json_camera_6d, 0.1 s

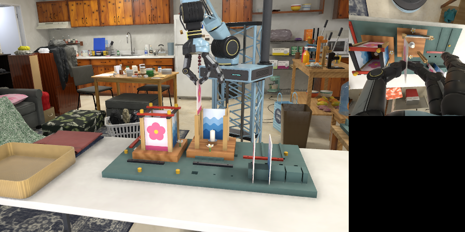R 106 -155 1253, 12 96 25, 96 -5 -26, 0, tips 0 -12 174, 30 95 176, 0 7 175, -30 95 176. Base. Camera 542, -3 -96 -27
{"arm": {"position": [0.106, -0.155, 1.253], "rotation": [0.235, -0.271, 0.933, 0.965, -0.052, -0.258], "gripper": 0.000, "thumb": [0.000, -0.012, 0.174], "index": [0.030, 0.095, 0.176], "middle": [0.000, 0.007, 0.175], "ring": [-0.030, 0.095, 0.176]}, "base": [0.000, 0.000, 0.000]}

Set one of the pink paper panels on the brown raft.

{"arm": {"position": [0.106, -0.151, 1.254], "rotation": [0.235, -0.271, 0.933, 0.965, -0.052, -0.258], "gripper": 0.000, "thumb": [0.000, 0.009, 0.163], "index": [0.030, 0.095, 0.176], "middle": [0.000, -0.024, 0.156], "ring": [-0.030, 0.095, 0.176]}, "base": [0.000, 0.000, 0.000]}
